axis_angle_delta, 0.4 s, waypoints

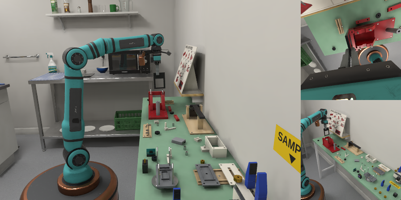R 523 392 241, 3 1 -100, 19 -98 0, 5. Camera 761 -1204 490, -17 95 -26, 98 17 -3

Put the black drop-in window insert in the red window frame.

position: -1.9 -2.5 -0.8; rotation: -0.17 -0.98 -0.14 0.7; gripper: 0.0
